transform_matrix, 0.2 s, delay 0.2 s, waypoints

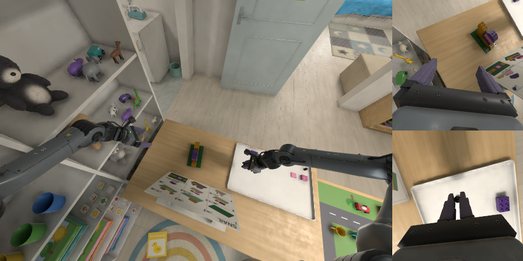R 352 -361 88, 19 23 -95, 78 -63 0, 14. L 612 172 234, 13 -54 -83, -96 -29 4, 94. Base. Camera 224 -17 890, 48 -13 -87, -26 -97 0
right matrix: 0.596 0.779 0.193 0.352 0.744 -0.627 0.233 -0.361 0.302 0.005 -0.953 0.088; gripper: 0.014
left matrix: 0.261 -0.956 0.135 0.612 -0.787 -0.292 -0.544 0.172 0.559 0.036 -0.828 0.234; gripper: 0.094
base: 0.000 0.000 0.000

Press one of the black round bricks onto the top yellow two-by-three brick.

right matrix: 0.529 0.832 0.166 0.428 0.793 -0.555 0.251 -0.267 0.301 -0.001 -0.954 0.118; gripper: 0.000
left matrix: 0.261 -0.956 0.135 0.613 -0.787 -0.291 -0.544 0.173 0.559 0.036 -0.828 0.235
